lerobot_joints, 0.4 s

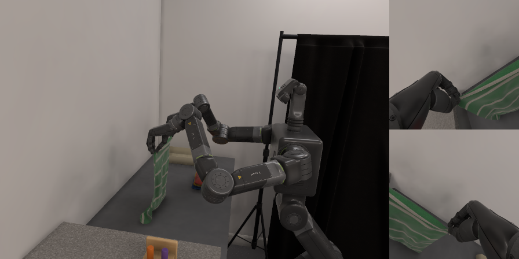R joints 79 15 -44 94 30 -104 45, 579 -76 376, 23 0 -97, 97 0 23, 0, tips 14 39 125, 22 49 125, 4 48 125, -13 47 122, -28 49 110. L joints 80 33 -44 99 42 -97 42, 581 184 377, 23 0 -97, -97 -1 -23, 0, tips 16 -40 124, 21 -52 126, 7 -50 127, -13 -47 122, -28 -49 109. Torso joints 313. Base. Camera 258 1221 760, 15 -96 -26, -98 -17 6
{"right_j1.pos": 79.4, "right_j2.pos": 15.2, "right_j3.pos": -43.9, "right_j4.pos": 94.2, "right_j5.pos": 30.3, "right_j6.pos": -103.6, "right_j7.pos": 44.9, "right_grip.pos": 0, "right_thumb_x.pos": 14.4, "right_thumb_y.pos": 38.6, "right_thumb_z.pos": 124.6, "right_index_x.pos": 22.0, "right_index_y.pos": 48.9, "right_index_z.pos": 125.2, "right_middle_x.pos": 4.3, "right_middle_y.pos": 47.9, "right_middle_z.pos": 125.2, "right_ring_x.pos": -12.6, "right_ring_y.pos": 46.7, "right_ring_z.pos": 121.9, "right_little_x.pos": -28.0, "right_little_y.pos": 49.4, "right_little_z.pos": 109.7, "left_j1.pos": 79.9, "left_j2.pos": 32.9, "left_j3.pos": -44.2, "left_j4.pos": 98.6, "left_j5.pos": 42.5, "left_j6.pos": -96.7, "left_j7.pos": 41.9, "left_grip.pos": 0, "left_thumb_x.pos": 16.4, "left_thumb_y.pos": -39.5, "left_thumb_z.pos": 124.0, "left_index_x.pos": 21.3, "left_index_y.pos": -51.6, "left_index_z.pos": 125.7, "left_middle_x.pos": 6.9, "left_middle_y.pos": -49.5, "left_middle_z.pos": 126.7, "left_ring_x.pos": -12.5, "left_ring_y.pos": -47.3, "left_ring_z.pos": 121.8, "left_little_x.pos": -28.0, "left_little_y.pos": -49.5, "left_little_z.pos": 109.5, "t1.pos": 313.3, "forward.pos": 0.0, "left.pos": 0.0, "turn_left.pos": 0.0}

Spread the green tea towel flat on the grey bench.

{"right_j1.pos": 75.7, "right_j2.pos": 16.2, "right_j3.pos": -43.6, "right_j4.pos": 101.2, "right_j5.pos": 31.5, "right_j6.pos": -108.6, "right_j7.pos": 47.9, "right_grip.pos": 0, "right_thumb_x.pos": 19.8, "right_thumb_y.pos": 76.3, "right_thumb_z.pos": 104.2, "right_index_x.pos": 18.0, "right_index_y.pos": 27.2, "right_index_z.pos": 114.4, "right_middle_x.pos": 5.0, "right_middle_y.pos": 37.8, "right_middle_z.pos": 119.5, "right_ring_x.pos": -12.6, "right_ring_y.pos": 46.6, "right_ring_z.pos": 121.9, "right_little_x.pos": -27.9, "right_little_y.pos": 49.3, "right_little_z.pos": 109.7, "left_j1.pos": 76.1, "left_j2.pos": 35.3, "left_j3.pos": -43.3, "left_j4.pos": 105.6, "left_j5.pos": 44.6, "left_j6.pos": -100.3, "left_j7.pos": 45.0, "left_grip.pos": 0, "left_thumb_x.pos": 19.6, "left_thumb_y.pos": -74.5, "left_thumb_z.pos": 105.0, "left_index_x.pos": 19.0, "left_index_y.pos": -31.0, "left_index_z.pos": 115.7, "left_middle_x.pos": 4.8, "left_middle_y.pos": -37.0, "left_middle_z.pos": 119.8, "left_ring_x.pos": -12.5, "left_ring_y.pos": -47.8, "left_ring_z.pos": 121.7, "left_little_x.pos": -27.9, "left_little_y.pos": -49.4, "left_little_z.pos": 109.5, "t1.pos": 313.3, "forward.pos": 0.0, "left.pos": 0.0, "turn_left.pos": 0.0}
